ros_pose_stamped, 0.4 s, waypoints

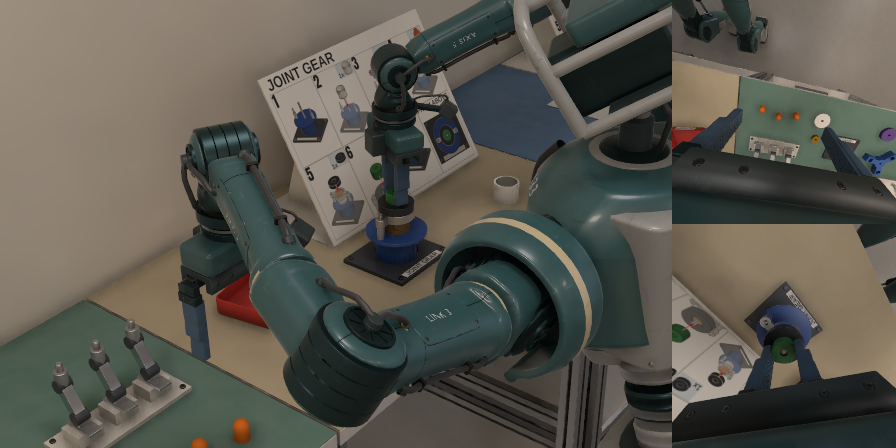R 485 -136 123, 0 0 -100, -89 45 0, 30. L 291 395 251, 0 0 -100, 0 100 0, 110. Base. Camera -476 1090 964, 58 -65 -50, -76 -65 -4
right_pose: {position: {x: 0.4852, y: -0.1360, z: 0.1225}, orientation: {x: -0.523, y: 0.852, z: 0.000, w: 0.001}}
right_gripper: {position: 0.0298}
left_pose: {position: {x: 0.2914, y: 0.3954, z: 0.2514}, orientation: {x: 0.000, y: -1.000, z: 0.000, w: 0.000}}
left_gripper: {position: 0.1100}
base: {forward: 0.0000, left: 0.0000, turn_left: 0.000}

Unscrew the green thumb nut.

right_pose: {position: {x: 0.4842, y: -0.1356, z: 0.1225}, orientation: {x: -0.653, y: 0.757, z: -0.001, w: 0.001}}
right_gripper: {position: 0.0000}
left_pose: {position: {x: 0.2912, y: 0.3953, z: 0.2515}, orientation: {x: 0.000, y: -1.000, z: 0.000, w: 0.000}}
base: {forward: 0.0000, left: -0.0001, turn_left: 0.000}
